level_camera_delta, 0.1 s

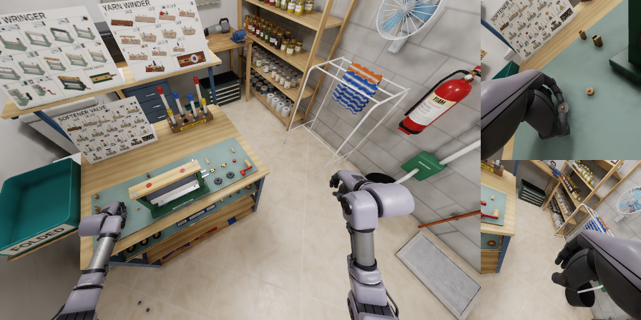R 357 560 257, 2 100 5, 14 -5 99, 16, tips 15 31 124, 22 63 125, 5 62 125, -11 40 66, -27 38 59. L -594 834 241, -1 100 0, 50 0 -87, 9, tips 15 -28 109, 22 -60 110, 5 -43 74, -11 -40 66, -27 -37 59. Base. Head 0 55. Camera 852, 0 82 57, 100 0 0

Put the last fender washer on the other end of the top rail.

Rt500500500i500500500m500501501r500500500l500500500 L500500500500500500496t500496499i500501499m500500500r500500500l500500500 B500500500
